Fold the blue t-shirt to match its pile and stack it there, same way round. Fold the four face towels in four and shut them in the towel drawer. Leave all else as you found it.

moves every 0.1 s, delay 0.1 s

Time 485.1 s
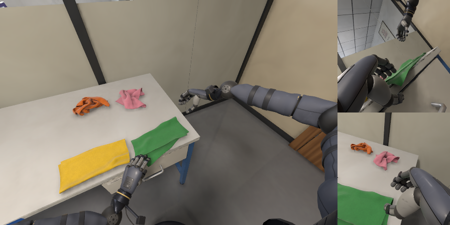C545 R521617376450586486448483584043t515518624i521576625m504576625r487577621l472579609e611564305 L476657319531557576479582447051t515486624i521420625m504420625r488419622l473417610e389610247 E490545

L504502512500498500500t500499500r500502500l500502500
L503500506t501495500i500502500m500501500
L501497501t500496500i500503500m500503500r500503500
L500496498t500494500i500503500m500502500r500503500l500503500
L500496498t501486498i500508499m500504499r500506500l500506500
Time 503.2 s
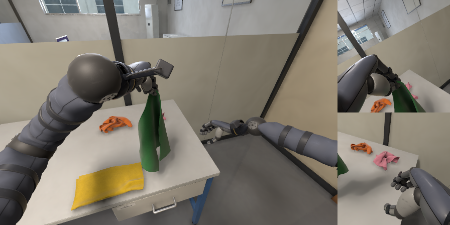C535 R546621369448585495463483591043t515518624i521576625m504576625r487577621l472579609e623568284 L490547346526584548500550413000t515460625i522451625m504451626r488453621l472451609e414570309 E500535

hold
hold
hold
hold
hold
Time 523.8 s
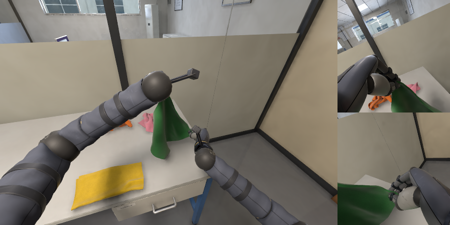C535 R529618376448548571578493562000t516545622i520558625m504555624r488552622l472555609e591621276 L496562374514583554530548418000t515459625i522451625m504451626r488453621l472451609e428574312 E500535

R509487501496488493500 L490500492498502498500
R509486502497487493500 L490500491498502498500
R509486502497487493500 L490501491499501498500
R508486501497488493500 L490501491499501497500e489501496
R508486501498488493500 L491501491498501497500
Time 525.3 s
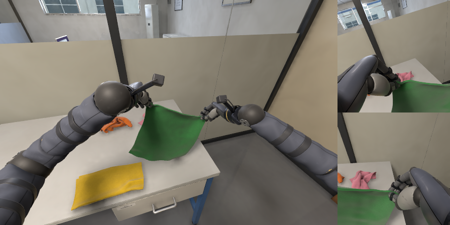C535 R540594375444579524515481597000t516546621i520558625m504555624r488552622l473554610e618584284 L482567359531585543528535411000t515459625i522451625m504451626r488453621l472451609e410583303 E500535

R504482494502487492500 L497511488497501497500
R504483493502487492500 L498511488497500497500
R505483491502488492500 L499512488497500498500
R505484489502488493500 L500514487497501498500
R504486489503489494500 L501514488497501499500
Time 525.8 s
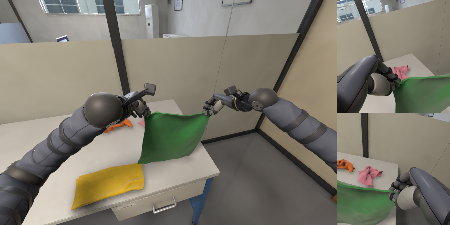C535 R543585371452587514489478597000t516546621i520558625m504555624r488552622l473554609e620576284 L481573352536585538529529409000t515459625i522451625m504451626r488453621l472451609e406588299 E500535

R503488490503491496500 L501511490497500499500
R502492492501494497500 L501509492
R502494494501496497500 L501507494498500499500
L500504497499500500500
R500499499500499500500
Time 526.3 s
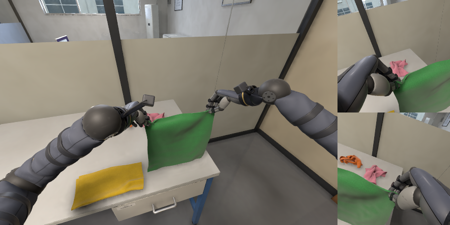C535 R545580366458590511472476593000t516546621i520558625m504555624r488552622l473554609e622573283 L482579347539586534529524407000t515459625i522451625m504451626r488453621l472451609e405592297 E500535

hold
hold
hold
hold
hold
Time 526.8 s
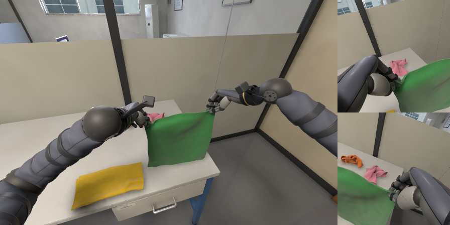C535 R545579366458590511472476593000t516546621i520558625m504555624r488552622l473554609e622573283 L482580347538586534529524407000t515459625i522451625m504451626r488453621l472451609e405592297 E500535

hold
hold
hold
hold
hold
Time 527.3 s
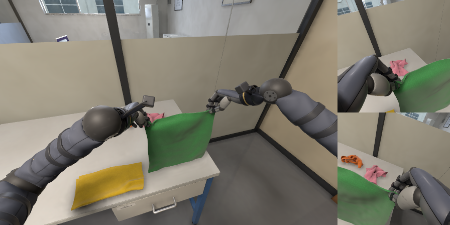C535 R545579366458590511472476593000t516546621i520558625m504555624r488552622l473554609e622573283 L482580347538586534529524407000t515459625i522451625m504451626r488453621l472451609e405592297 E500535

hold
hold
hold
hold
hold
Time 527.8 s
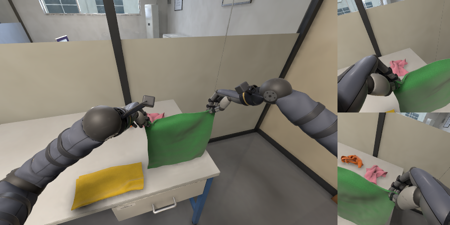C535 R545579366458590511472476593000t516546621i520558625m504555624r488552622l473554609e622573283 L482580347538586534529524407000t515459625i522451625m504451626r488453621l472451609e405592297 E500535

hold
hold
hold
hold
hold
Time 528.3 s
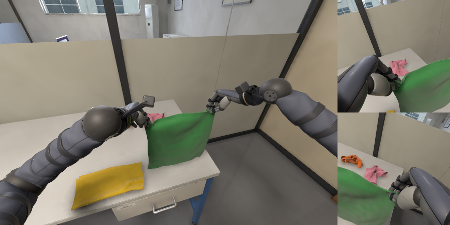C535 R545579366458590511472476593000t516546621i520558625m504555624r488552622l473554609e622573283 L482580347538586534529524407000t515459625i522451625m504451626r488453621l472451609e405592297 E500535

hold
hold
hold
hold
R501499497499500499500 L501500497499500499500e498498500
R502499494499500498500 L502500493
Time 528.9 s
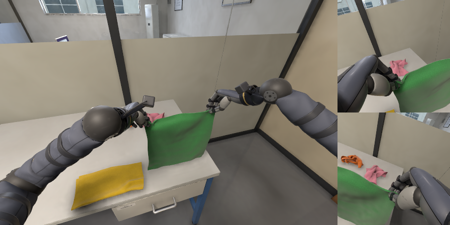C535 R545579366458590511472476593000t516546621i520558625m504555624r488552622l473554609e622573283 L482580347538586534529524407000t515459625i522451625m504451626r488453621l472451609e405592297 E500535

R503500491498500498500 L502500490498500498500
R504501488497501497500 L503500487497500498500
R505500484497501496500 L504500484496500498500
R505501482496500496500 L505501482495501497500
R506502481496500496500 L505502481495501497500e499496502
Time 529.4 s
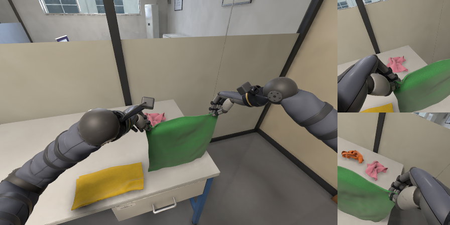C535 R547580360463592507471481594000t516546621i520558625m504555624r488552622l473554609e624571281 L483580341541586531529519406000t515459625i522451625m504451626r488453621l472451609e406592297 E500535

R506502481496500497500 L505502481496500498500e495488504
R506502481496500498500e508493489 L505502481496500499500e495487505
R506502481497500498500 L505503481496500499500e496487504
R506503481497500498500 L505504481497500499500e496487503
R505505481497500499500 L505504481497500499500e497487504
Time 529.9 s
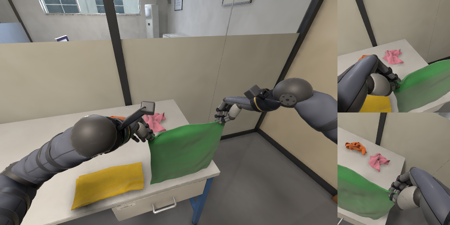C535 R550581349468595501471489595000t516546621i520558625m504555624r488552622l473554609e629568275 L487581330545586524529511405000t515459625i522451625m504451626r488453621l472451609e405587299 E500535

R505506481497500499500 L506506481497500499500e498487504
R506508483497500499500 L505508483e498488503
R504512488 L504512488497500500500e495491501
R502516493498500500500 L503515494496500500500e493494499
R501516497498500499500 L501516499e493499496
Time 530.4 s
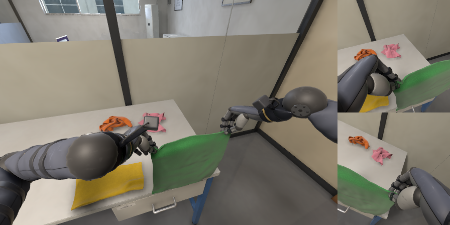C535 R553585340469595497471494596000t516546621i520558625m504555624r488552622l473554609e633567268 L489585321546586520530506405000t515459625i522451625m504451626r488453621l472451609e403581300 E500535

R500514499498499499500 L500514501
R499511500 L500508500499501499500
R500507500
R500503500 L500499500500500500500
R500501500
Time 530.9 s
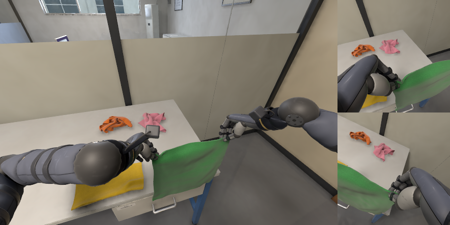C535 R553592339470595494470496595000t516546621i520558625m504555624r488552622l473554609e633569266 L490591320547587517529503404000t515459625i522451625m504451626r488453621l472451609e401582298 E500535

hold
hold
hold
R499501502 L499501502
R498502506 L498503505
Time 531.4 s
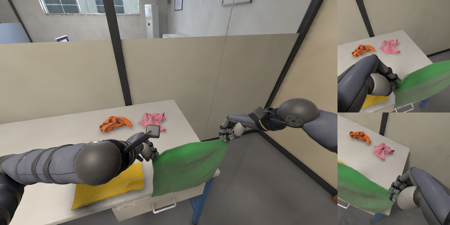C535 R553593339470595494470496595000t516546621i520558625m504555624r488552622l473554609e633569266 L490591320547587517529503404000t515459625i522451625m504451626r488453621l472451609e401582298 E500535

R497504510 L496506509
R497505512500501500500 L495507512
R496507515 L495509514
R495509517 L494511516
R494510518 L494512517
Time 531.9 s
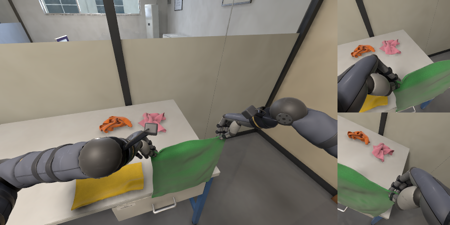C535 R552595345470595494471497596000t516546621i520558625m504555624r488552622l473554609e631571271 L488594326547587517529503404000t515459625i522451625m504451626r488453621l472451609e398584295 E500535

R495511518 L494512518
R495511518 L494512517
R495511517 L494513516
R495512516 L495513516
R496514516 L495514515e494502494
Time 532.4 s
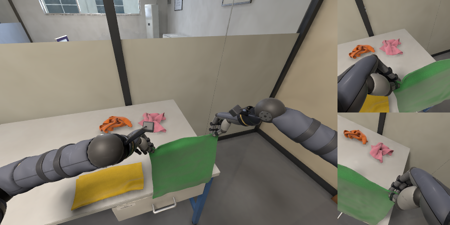C535 R548601355470595494471497596000t516546621i520558625m504555624r488552622l473554609e625575278 L485601335547587517529503404000t515459625i522451625m504451626r488453621l472451609e394586291 E500535

R496515515 L495515515
R496515514500500501500 L495515515
R496515514 L495515514
R495515515 L495515514
R496515515 L495515514
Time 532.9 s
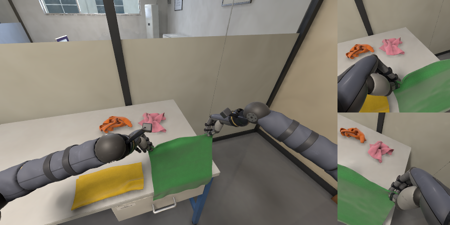C535 R546609363469595494471497596000t516546621i520558625m504555624r488552622l473554609e621579283 L482610344547587517529503404000t515459625i522451625m504451626r488453621l472451609e392588288 E500535

R496515515 L495514515
R495514516 L495513516
R495513517 L495512517
R495510518 L494510518501500500500
R494508519 L494509519e500499501
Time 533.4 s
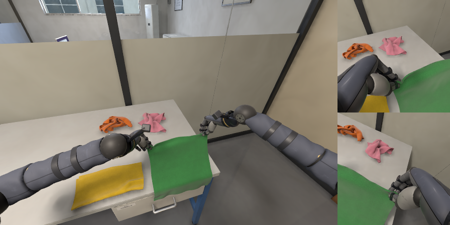C535 R543618372469595494471497596000t516546621i520558625m504555624r488552622l473554609e614583288 L480617352547587517529503404000t515459625i522451625m504451626r488453621l472451609e392591286 E500535

R494507519502500500500 L494507519502500500500
R495506519503501500500 L494506519503500501500
R496505516503501500500 L494504517
R496503514503500501500 L496503513502500501500
R497502510 L497501510
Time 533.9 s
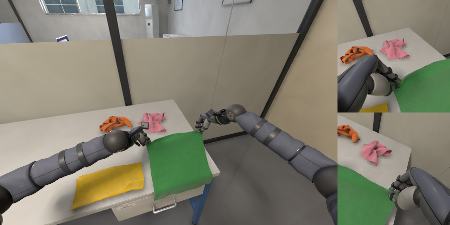C535 R540621382469595497471494596000t516546621i520558625m504555624r488552622l473554609e607585294 L476621363546587520529506405000t515459625i522451625m504451626r488453621l472451609e393591287 E500535

R498501507 L497501507502500500500
R499500504501500500500 L498500504
hold
hold
hold
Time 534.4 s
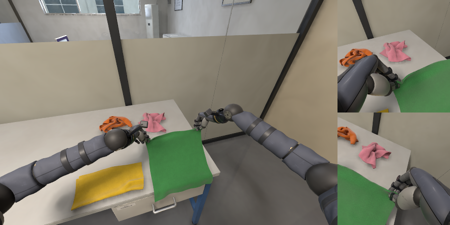C535 R539622386468595499471492595000t516546621i520558625m504555624r488552622l473554609e605586296 L475622366546586522529509405000t515459625i522451625m504451626r488453621l472451609e393591287 E500535

hold
R501500497502500500500e506498496 L501500497501500501500
R502500493504500501500 L502500493503500501500
R503501490505500502500 L503501489505500502500
R504502487507500502500 L504503486507500502500
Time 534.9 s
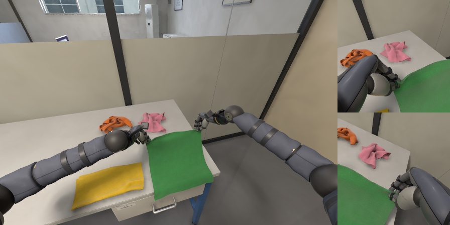C535 R540622384467595501471489595000t516546621i520558625m504555624r488552622l473554609e607586294 L476622365545586524529511405000t515459625i522451625m504451626r488453621l472451609e393592286 E500535

R506504483509500502500 L505504484509500502500
R506506481509500503500 L505506481510500503500e498510491
R506508480509500503500 L506508480510500503500e499510491
R506509481509500503500 L506509482509500503500
R505510482508500503500m501493497 L505511483508500503500
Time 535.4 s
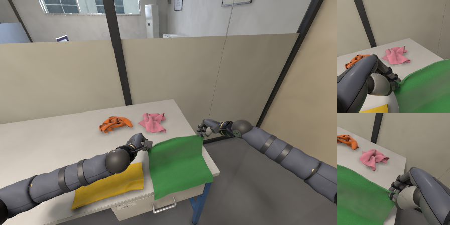C535 R542625376463592516472473592000t516546621i520558625m504555624r488552622l473554609e616590282 L478624357541583538528528408000t515459625i522451625m504451626r488453621l472451609e392597282 E500535

R504512484507500503500 L505512484507500502500
R503512487506500502500r500499500 L504512486506500501500
R503510489505500501500m500493497 L503510489505500501500
R502508492503500501500 L502508492503500501500
R502506495502500501500 L502506495502500501500
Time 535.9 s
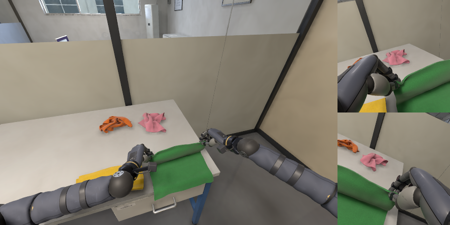C535 R544630368459587528474460588000t517546621i520558625m504555624r488552622l473554609e621595272 L481630349538579548527540413000t515459625i522451625m504451626r488453621l472451609e393604277 E500535

R501503497
R500501499 L500501499
hold
hold
hold
E500504
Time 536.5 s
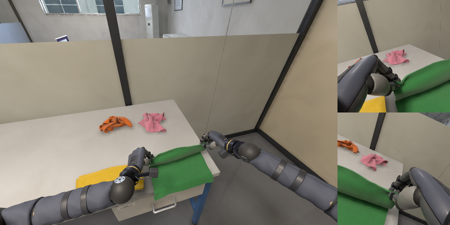C535 R545632367459586529474458587000t516546621i520558625m504555624r488551621l473554609e622596270 L481632348537579549526542413000t515459625i522451625m504451626r488453621l472451609e393606275 E500535

E500521
E500542
E500553
E500544
hold
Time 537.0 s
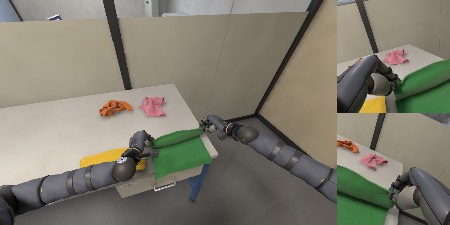C543 R545629368459586529474458587000t516546621i520558625m504555624r488551621l473554609e622593271 L481629349537579549526542413000t515459625i522451625m504451626r488453621l472451609e393603277 E500543

hold
hold
hold
hold
hold
R500498502499500499500 L499498502
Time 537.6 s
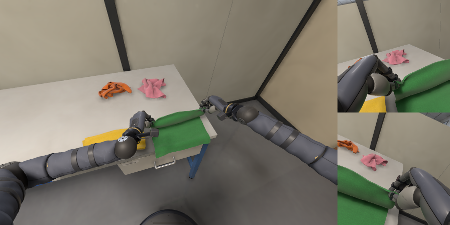C548 R545627369459586530474458587000t516546621i520558625m504555624r488551621l473554609e622592272 L481627350537579549526542413000t515459625i522451625m504451626r488453621l472451609e393601278 E500548

R499496504498500499500 L498496504498500499500
R498494507497500499500 L497494507497500499500
R498492509496500499500 L497492509496500499500
R497490512495500499500 L497490511495500499500
R496490514494500498500 L496489513494500498500
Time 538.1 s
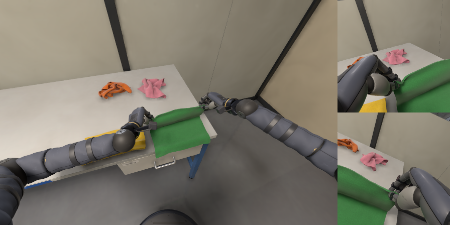C548 R544624372460588525474463589000t516546621i520558625m504555624r488551621l473554609e621589276 L480624353539580545527537411000t515459625i522451625m504451626r488453621l472451609e393599280 E500548

R495490515494500498500 L495490515494500498500e498485511
R495490515494500498500 L495490516494500498500
R495492516494500498500e489490520 L495492516494500498500
R495493517494500498500 L495493516494500499500
R496494517495500498500 L494494517495500499500
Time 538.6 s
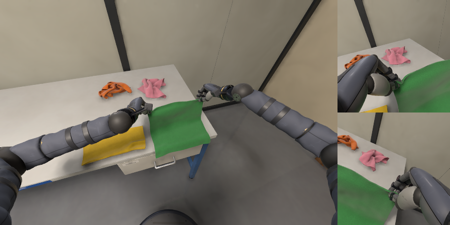C548 R542620381463592514472475593000t516546621i520558625m504555624r488551621l473554609e615585286 L478620361542584536528526408000t515459625i522451625m504451626r488453621l472451609e392592285 E500548

R495495517496500499500 L494495517495500498500
R495495517496500499500 L495496517496500498500
R495496517496500498500 L495496517496500499500
R496497515497500498500 L495498514496500500500
R497499512498500499500 L496498512498500499500
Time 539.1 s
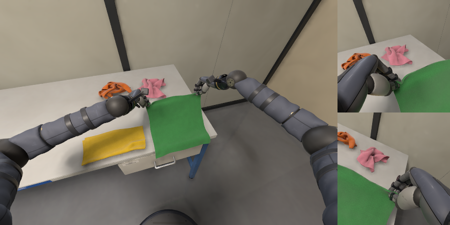C548 R539617390466594506471484594000t516546621i520558625m504555624r488551621l473554609e607582296 L475617370544585528529517406000t515459625i522451625m504451626r488453621l472451609e393588289 E500548

R498499509498500500500 L497499509499500499500
R498499506 L497499506499500500500
R499499503 L499499503
hold
hold
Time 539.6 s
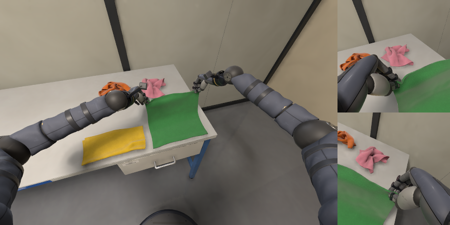C548 R538617393466594504471486595000t516546621i520558625m504555624r488551621l473554609e602581300 L474617374545586526529514405000t515459625i522451625m504451626r488453621l472451609e394586290 E500548

hold
hold
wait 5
R500500497 L500500497
R501500494501501499500 L500500494501500500500
R502501491503501499500 L500500490503500501500
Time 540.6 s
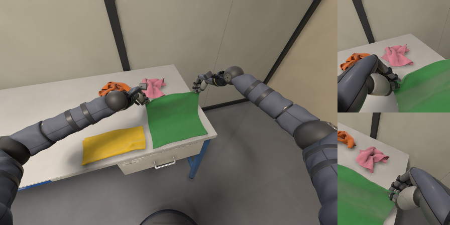C548 R538617392466594504472486595000t516546621i520558625m504555624r488551621l473554609e603581299 L474617373544586527529515405000t515459625i522451625m504451626r488453621l472451609e394587290 E500548

R502501488504500499500 L501501486504500501500e495501494
R503501485505500500500 L501502483504500501500
R503502483506500500500 L502502481505500502500
R504503481506500501500 L504504480505500502500
R506504481505500501500 L505505481505500502500
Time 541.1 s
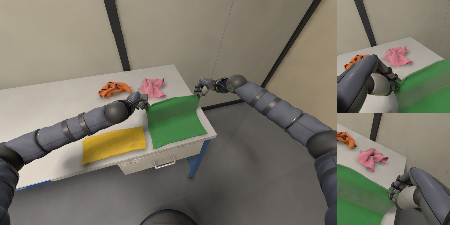C548 R539618385467594513472477593000t517546621i520558625m504555624r488551621l473554609e609583293 L475618365542584534528523407000t515459625i522451625m504451626r488453621l472451609e391589286 E500548

R506505481505500502500 L505505481506500502500
R506506482506500502500 L505506481506500502500
R506507482506500502500e514503481 L505507482505500502500
R505507482505500502500 L506507482505500501500
R505508482505500501500 L505509482505500501500e501509492
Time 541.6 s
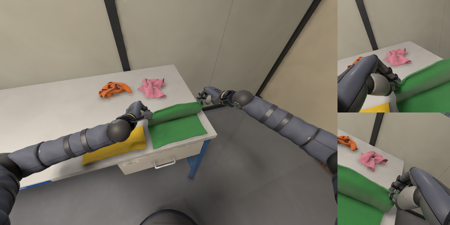C548 R542621375464590523473466590000t517546621i520558625m504555624r488551621l473554609e618586282 L478621355539582542527534410000t515459625i522451625m504451626r488453621l472451609e391594281 E500548

R505509482505500501500 L505510483505500502500e501509493
R505510483505500502500 L505510484506500502500e502511492
R505512484505500502500 L505511484505500501500e502512491
R505513485505500501500 L504512484504500501500e502511490
R504513486504500501500 L504513485505500502500e503511490
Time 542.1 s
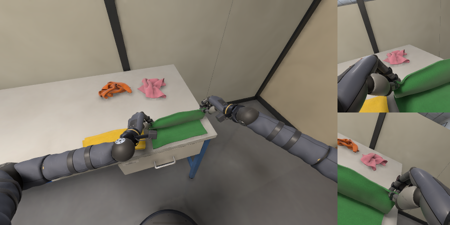C548 R545627366462587532474457586000t517546621i520558625m504555625r488551621l473554609e623590271 L481626346537578550526543414000t515459625i522451625m504451626r488453621l472451609e392600277 E500548

R504514487504500501500 L504515486505500502500e504511491
R504515487504500502500 L504515487504500501500
R504516488504500502500 L504515488504500501500
R504516489505500501500 L503516489504500501500
R503517489504500501500 L502517490504500502500
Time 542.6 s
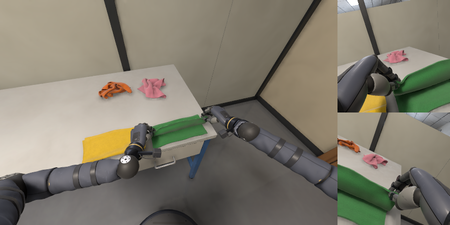C548 R547635359459583539475449583000t517546621i520558625m504555625r488551621l473554609e624597261 L483635340535575557525551418000t515459625i522451625m504451626r488453621l472451609e394606272 E500548

R503518490504500501500 L503518490504500501500
R503518492504500501500 L503518491504500501500
R502518492503500501500 L502517492504500501500e504506495
R502515494503501501500 L501515494503500501500
R501513496 L501513496502500501500
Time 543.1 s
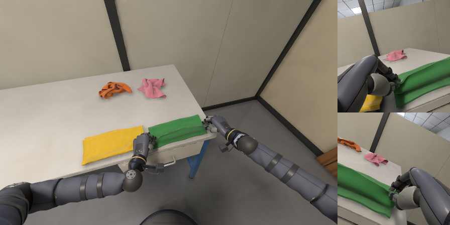C548 R548644355458579544476443579000t517546621i520558625m504555625r488551621l473554609e620605251 L484644335534571562524557422000t515459625i522452625m504451626r488453621l472451609e396611267 E500548

R501510497501500500500 L501510496
R501507498501500500500 L500507498501500500500
L500504499
hold
hold
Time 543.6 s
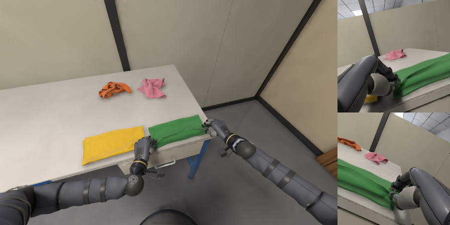C548 R549648354457578546477442578000t517546621i520558625m504555625r488551621l473554609e618609248 L485648334533570563524559423000t515459625i522451625m504451626r488453621l472451609e397613265 E500548

hold
R500497501 L499496502499500500500
R499493503499500500500 L499492503
R499488505497500499500 L498488505498500500500
R498483507496500499500 L497484507496500499500
R497479510496500499500 L497479510495500499500
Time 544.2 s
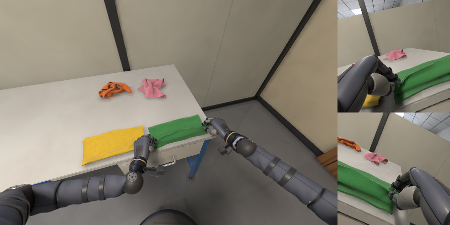C548 R548645355458579544477443579000t517546621i520558625m504555625r488551621l473554609e619607250 L484645335533571562524557422000t515459625i522451625m504451626r488453621l472451609e396612266 E500548

R496477512495500498500 L496476512495500499500e494487512
R496477514494500498500 L495477514495500498500e493485514
R496477516494500498500 L495478516494500498500
R496478517494500498500 L495479516494500498500
R496478518494500498500 L494480517494500498500
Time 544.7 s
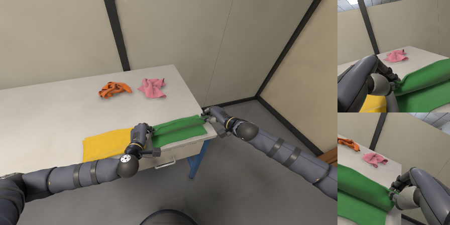C548 R546633361460584536475452584000t517546621i520558625m504555625r488551621l473554609e623596263 L482633342536576554525548416000t515459625i522451625m504451626r488453621l472451609e393605272 E500548

R495480519494500498500e498478528 L494481518494500498500
R494481520494500498500e495480528 L494482520494500498500
R494483521494500498500 L493485522494500499500
R494486523493500498500 L492487523493500499500
R493490525493500498500 L492491524493500498500
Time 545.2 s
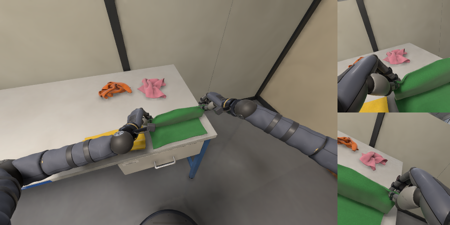C548 R543623372464589526474463589000t517546621i520558625m504555625r488551621l473554609e621586278 L479624352539580545527537411000t515458625i522451625m504451626r488453621l472451609e391598279 E500548

R492494526493500498500 L492496525493500498500e499486511
R492498527493500498500 L491500526492500498500e500486512
R492499527493500498500 L491501527492500498500e502488511
R493501526493500498500 L491503527493500498500e503491510
R493501526495500498500 L491504526495499498500e504493509
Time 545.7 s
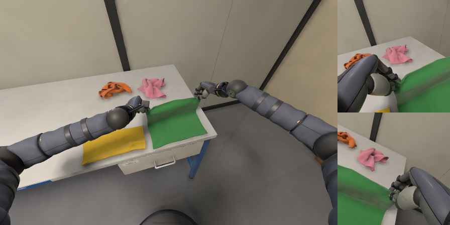C548 R539621385467593513472477593000t517546621i520558625m504555625r488551621l473554609e611581293 L475622365542584533528523407000t515458625i522451625m504451626r488453621l472451609e391590285 E500548

R493505524497500498500 L492508524497499499500
R494509521 L493512521
R496513516 L495515516
R497513512 L497515511
R499511507 L498513506
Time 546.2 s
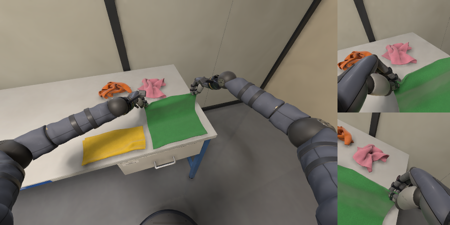C548 R535625397469595507471483594000t517546621i520558625m504555625r488551621l473554609e598581302 L471627378544585529529517406000t515458625i522451625m504451626r488453621l472451609e394589289 E500548

R499508504 L498510503
R499504502 L499505502
hold
R501500500
hold
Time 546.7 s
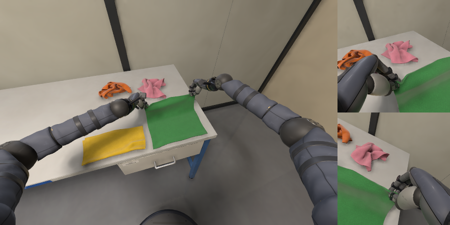C548 R535629400469595508472483594000t517546621i520558625m504555625r488551621l473554609e595583303 L470631380543585529529518406000t515458625i522451625m504451626r488453621l472451609e396591289 E500548

hold
R501498498 L500498497
R501496496 L501495495
R502493493501500500500 L501493493501500500500
R503491490502500501500 L502491491502500500500
R505491487502500501500 L503491487502500501500
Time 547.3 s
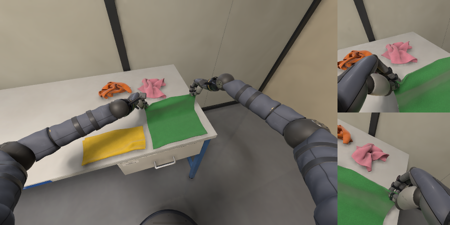C548 R535626398469595509472482594000t517546621i520558625m504555625r488551621l473554609e597582302 L471629378543585530529519406000t515458625i522451625m504451626r488453621l472451609e395591288 E500548

R505491485502500501500 L505491484502500501500
R505492483503500501500 L506493482503500501500e495499496
R506494482503500501500 L506495482503500501500
R506495481503500501500 L505496482503500501500
R506496481504500501500e519498484 L505497481503500501500
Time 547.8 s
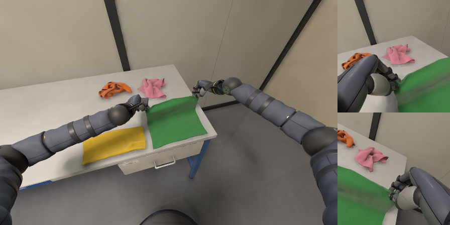C548 R538622389467593514472476593000t517546621i520558625m504555625r488551621l473554609e607582295 L474625369542584535529524407000t515458625i522451625m504451626r488453621l472451609e392591286 E500548

R506499480504500501500 L506499480504501501500
R506501480504500501500 L506501480505501502500
R506503481504500502500 L505503481505500502500
R506505482505500502500 L505505482505500501500
R506507482505500501500 L505507482505500501500
